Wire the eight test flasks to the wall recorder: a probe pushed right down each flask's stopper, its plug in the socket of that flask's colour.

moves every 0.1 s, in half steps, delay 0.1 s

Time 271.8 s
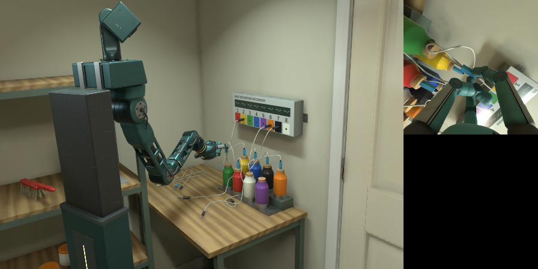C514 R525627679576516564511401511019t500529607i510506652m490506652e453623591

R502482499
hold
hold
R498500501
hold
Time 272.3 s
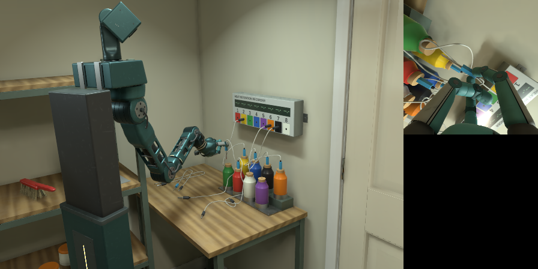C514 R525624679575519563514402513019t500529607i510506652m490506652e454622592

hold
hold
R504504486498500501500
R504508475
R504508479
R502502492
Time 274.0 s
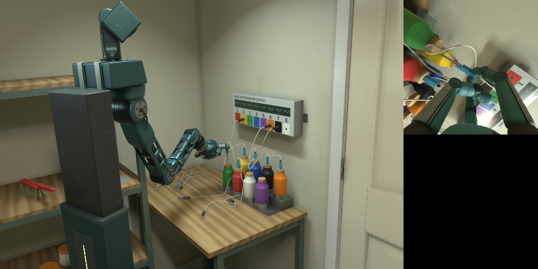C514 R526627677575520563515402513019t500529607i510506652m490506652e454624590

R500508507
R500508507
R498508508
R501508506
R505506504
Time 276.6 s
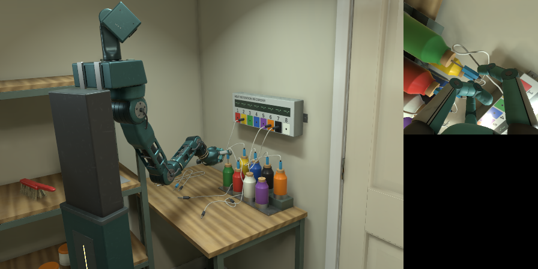C514 R527636679575520563515402513036t500529606i521512651m479512651e454624590

hold
Rt500500501
hold
hold
R501486502
R501472502
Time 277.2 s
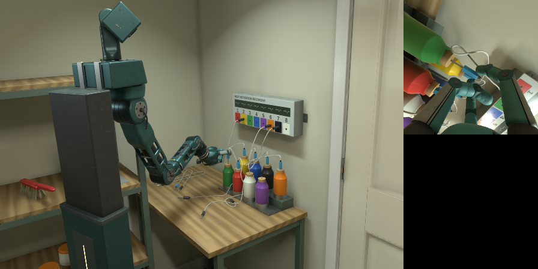C514 R527636679575520563515402513030t500529607i518510652m482510652e454623590

R505474504
R506484506
R505494504500502500500
hold
R500500500
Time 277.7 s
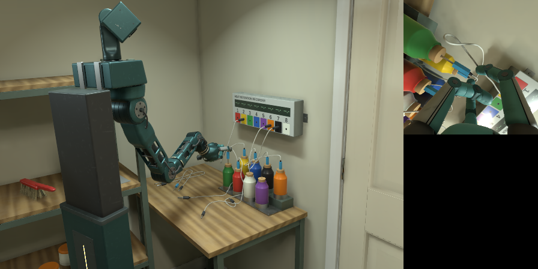C514 R528631680575520563515402513030t500529607i518510652m482510652e455622592

hold
Ri493496501m507496501
Ri483490494m517490494
Ri483490493m517490493
hold
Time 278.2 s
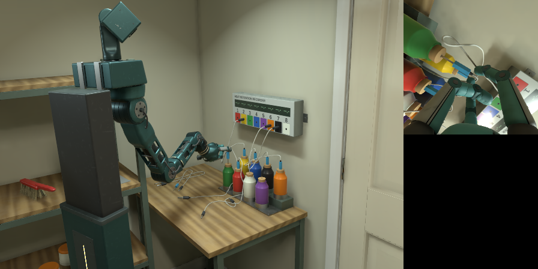C514 R528631680576520562515402513016t500529607i509505651m491505651e455622592

Ri484491490m516491490
Ri481489487m519489487
hold
Rt500500499
Rm518490488
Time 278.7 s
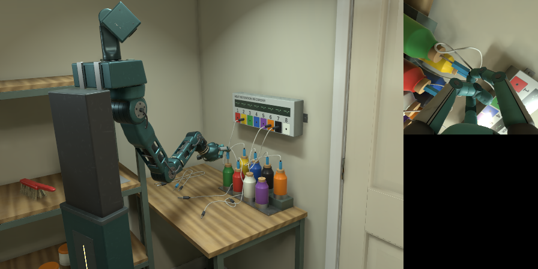C514 R528631680576519563515402513014t500529606i507504650m493504650e455622592

hold
hold
R500514500
R500524500
R500532500
R500532500
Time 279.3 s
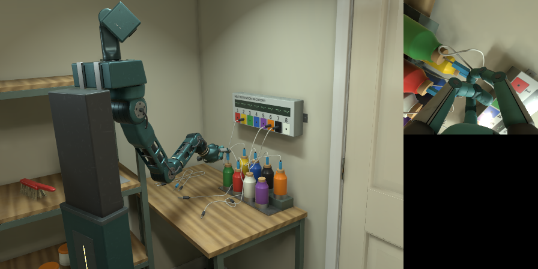C514 R528633680576518563514402512014t500529606i507504650m493504650e454623592

R499538498
R501544502
R504548502
R504548502
R505548504
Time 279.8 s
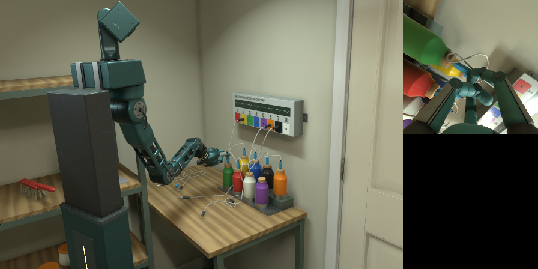C514 R528638680576517563513401511013t500529606i506504650m494504650e454624590

R504548502t500500501
R504544502
hold
hold
R505522504
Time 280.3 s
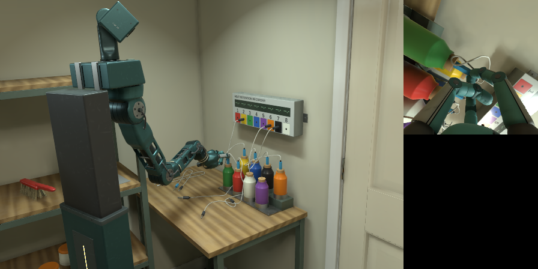C514 R528639679576515563512401509013t500529607i506504650m494504650e453624590

R505504504
R505502504
hold
hold
R505504504i500500499m499500499
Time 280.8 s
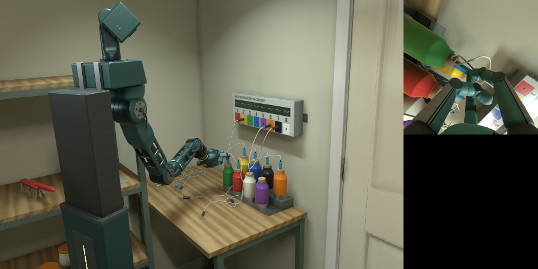C514 R528639679576519563514402513012t500529607i506503650m494503650e454624590

R505504504i511506499m489506499
hold
Ri511506499m489506499
Ri509505502m491505502
Ri503502504m497502504
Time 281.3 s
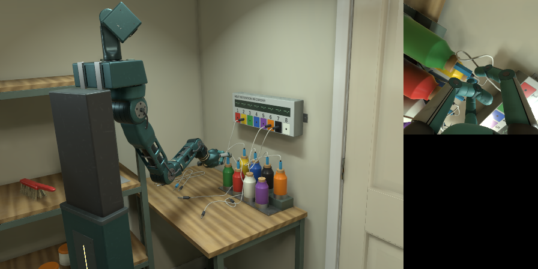C514 R528640680576520562515402513030t500529607i518510648m482510649e454623591

Ri500500504m500500504
Rt500500499
hold
Rm501499500
hold
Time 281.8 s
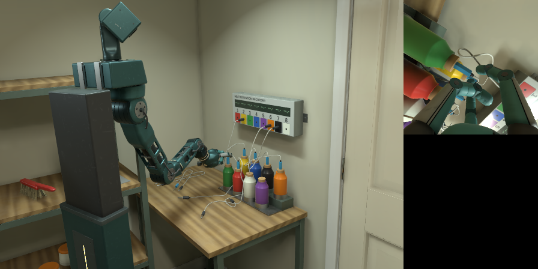C514 R528639680576520562515402513030t500529606i518510652m482510652e454623591

Rt500500501
R496498498i499500500
R486494487
R471490477501500502500
R452490465501502506500
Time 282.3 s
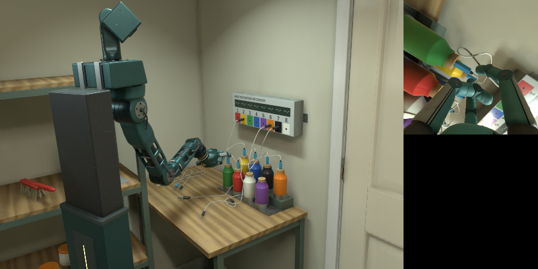C514 R525638677575520563515402513029t500529607i517510652m483510652e452625588

R434492462502504512500
R416508474503506526500
R405524495503506537500
R402534510501506541500
R404538518500504539500
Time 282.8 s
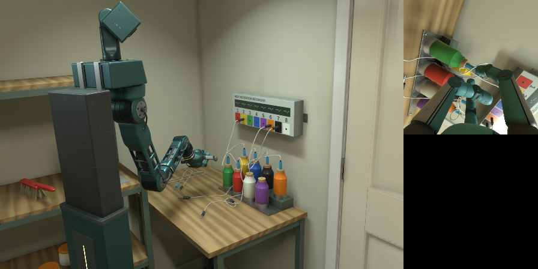C514 R503642673571537560540409509029t500529607i517510652m483510652e445628583

R414536519498504536500
R427530517497502532500
R444522511498502524500
R461516508498502517500
R480510505
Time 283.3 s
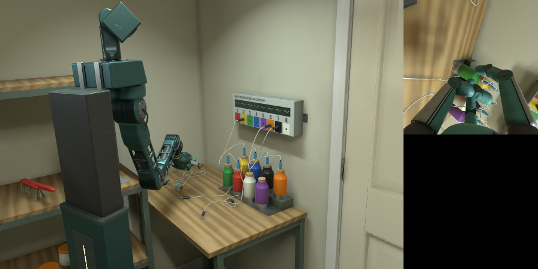C514 R485650677561555557562422509029t500529607i517510652m483510652e442627586

hold
hold
hold
hold
hold
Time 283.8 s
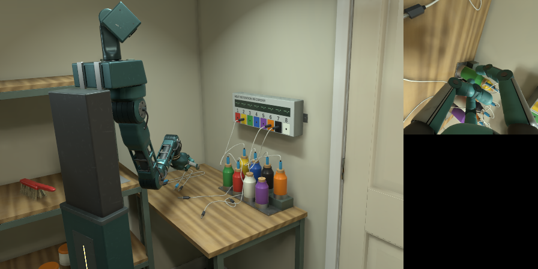C514 R484650677561556557562422509029t500529607i517510652m483510652e442627586

hold
hold
hold
hold
R495506491497506506500
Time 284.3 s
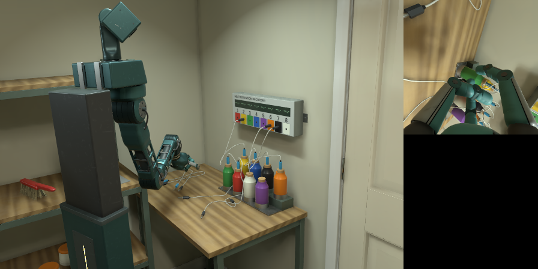C514 R484650677561556557562422509029t500529607i517510652m483510652e442627586

R490514483491514512500
R486524471485522518500
R482530464481526523500
R479534459477530525500
R479536455474534527500
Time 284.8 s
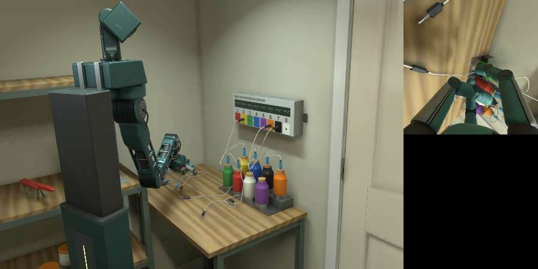C514 R480657668559572536576435505029t500529607i517510652m483510652e442626589

R479542455471536526500
R482542460471536526500
R485538469474532524500
R491534480478526522500
R496532489487514514500
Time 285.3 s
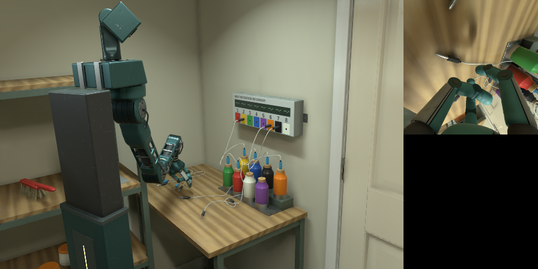C514 R475668658546589500589454493029t500529607i517510652m483510652e445623595

R500530496494506506500
R501520497
hold
hold
hold
hold
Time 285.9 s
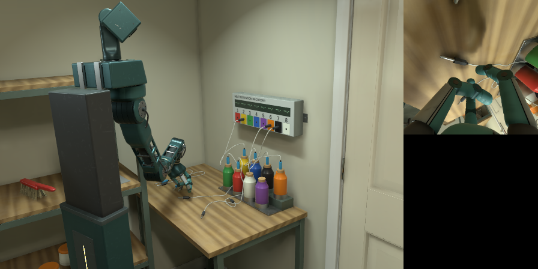C514 R475672657544590496590456492029t500529607i517510652m483510652e446623596

R485520502501498502500
R471538503
R473540502
R485532502
R494524501
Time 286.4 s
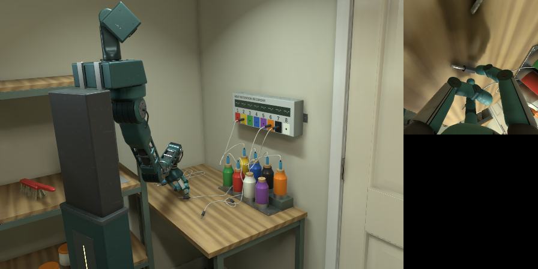C514 R470680658543590497590457493029t500529607i517510652m483510652e444623595

R498518501
R500508500
hold
hold
hold
Ri491495500m508495500
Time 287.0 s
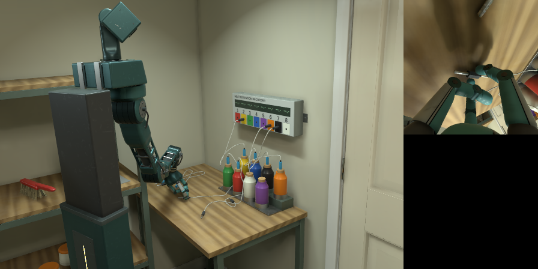C514 R470682658543590497590457493029t500529607i517510652m483510652e443623595

Ri482490493m518490493
hold
Ri480488487m521488488
Ri478487485m522487485
Rm521488485
Ri479488485
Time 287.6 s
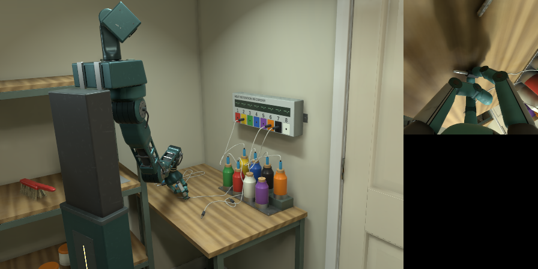C514 R470682658543590497590457493019t500529607i511506652m489506652e444623595

hold
R500502500
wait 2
R500480500
R500458500500502500500
R501452502499516498500
R502458503499534498500
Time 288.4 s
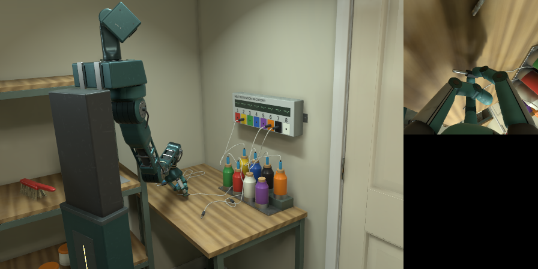C514 R470675658543590495589456489019t500529607i511506652m489506652e444623595

R501474506499552498500
R502490508497562499500
R503506510500566500500
R504518507502564499500
R504528502503554501500
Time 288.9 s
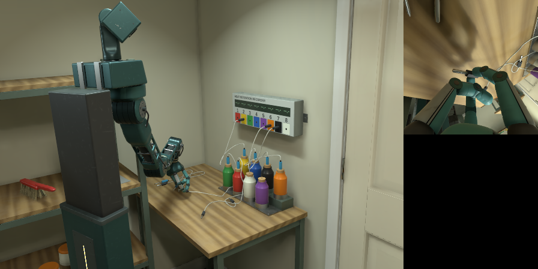C514 R470674659535590472570456444019t500529607i511506652m489506652e445619602

R502534503503538501500
R501536502503520501500
R499532498504506502500
R502520496518500515500
R504506495534498531500
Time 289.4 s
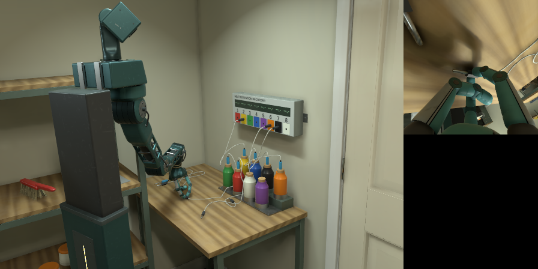C514 R470682659524593472561463430019t500529607i510506652m489506652e447620600

R507500492542500538500
R507502492545500539500
R507504492546498540500
R507506492544498541500
R507508492543500540500
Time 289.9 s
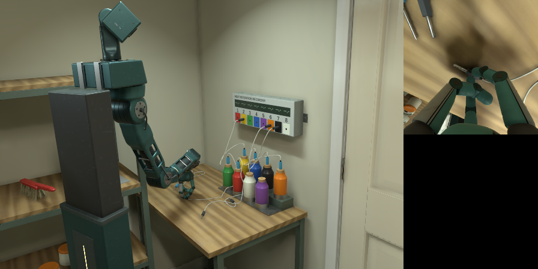C514 R471681658490599512565516426018t500529607i510506651m490506651e452627584

R507510492543500540500
R507512492543498540500
R505512493543498540500
R505514493541500539500
R504514495540500537500
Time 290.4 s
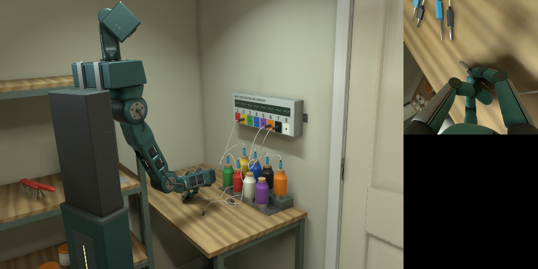C514 R472681657458577548551564442018t500529607i510506651m490506651e458626578

R502512496527500524500t500500499
R500510500510500510500
R498498501
R497484502500500500500
R497482502
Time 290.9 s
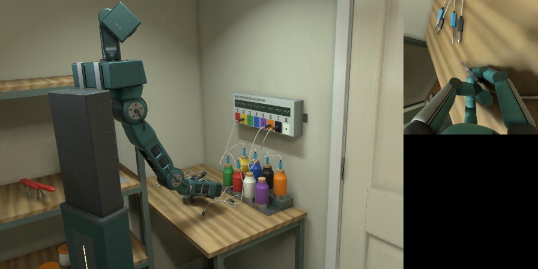C514 R472679657450566557543575450018t500529606i510506651m490506651e462625579

R498488501
hold
hold
hold
hold
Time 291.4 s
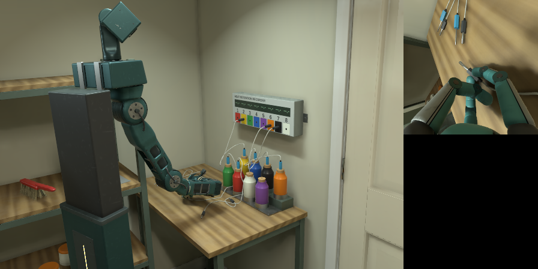C514 R472678657450565557543576451018t500529606i510506651m490506651e461626578

hold
hold
hold
R500484500
R503466501499500498500
R522450501491502492500
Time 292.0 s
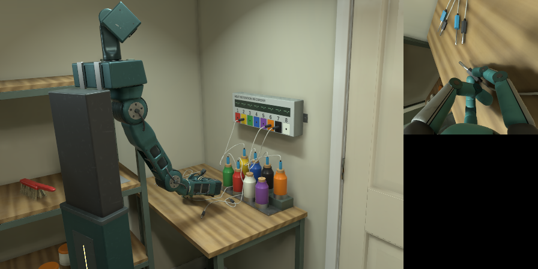C514 R472675657450565557543576451018t500529606i510506651m490506651e460626577

R544444505482506485500
R563436505478512478500
R574430504475516473500
R574428501474524471500
R573426499474530471500
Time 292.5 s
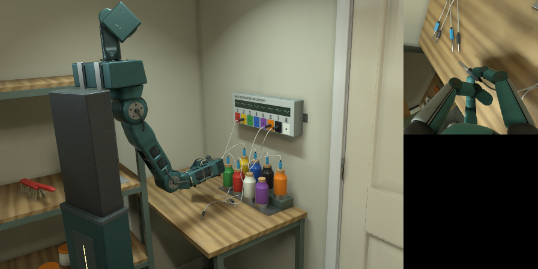C514 R487659658469583547550556434018t500529606i510506651m490506651e462625578

R570426497477534472500
R567426496481536471500
R564426495484538472500
R563426494486540471500
R561426493488542470500
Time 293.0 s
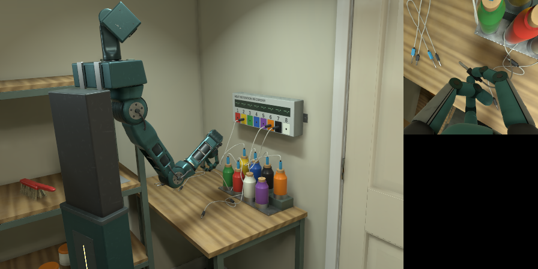C514 R506640656506594534534530411018t500529606i510506651m490506651e465622584

R558426492490544471500
R553424493491544473500
R550422495493542472500
R547420498493542472500
R542420501496542472500
